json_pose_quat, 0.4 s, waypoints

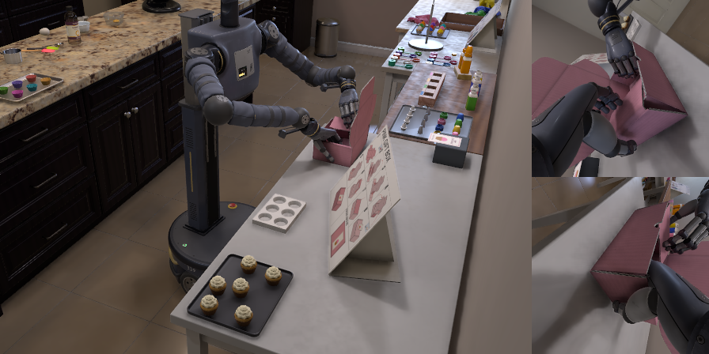R 563 -88 20, 60 -1 -80, -10 99 -9, 5, tips 12 38 123, 21 57 124, 4 59 124, -12 57 120, -28 60 109. L 541 114 73, 48 -20 -86, -16 94 -31, 66, tips 15 -7 124, 21 -88 125, 4 -88 125, -12 -87 121, -27 -86 110. Base. Camera 1232 -1685 964, -44 74 -52, 85 52 3
{"right": {"position": [0.563, -0.088, 0.020], "rotation": [0.315, -0.064, 0.946, -0.028], "gripper": 0.005, "thumb": [0.012, 0.038, 0.123], "index": [0.021, 0.057, 0.124], "middle": [0.004, 0.059, 0.124], "ring": [-0.012, 0.057, 0.120], "little": [-0.028, 0.060, 0.109]}, "left": {"position": [0.541, 0.114, 0.073], "rotation": [0.235, -0.116, 0.956, -0.131], "gripper": 0.066, "thumb": [0.015, -0.007, 0.124], "index": [0.021, -0.088, 0.125], "middle": [0.004, -0.088, 0.125], "ring": [-0.012, -0.087, 0.121], "little": [-0.027, -0.086, 0.110]}, "base": [0.000, 0.000, 0.000]}

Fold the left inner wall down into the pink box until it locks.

{"right": {"position": [0.564, -0.089, 0.010], "rotation": [0.316, -0.066, 0.946, -0.031], "gripper": 0.000, "thumb": [0.017, 0.053, 0.117], "index": [0.021, 0.053, 0.123], "middle": [0.004, 0.058, 0.124]}, "left": {"position": [0.541, 0.117, 0.078], "rotation": [0.215, -0.125, 0.954, -0.168], "gripper": 0.064, "index": [0.021, -0.086, 0.125], "middle": [0.004, -0.086, 0.125], "ring": [-0.012, -0.086, 0.121], "little": [-0.028, -0.088, 0.109]}}
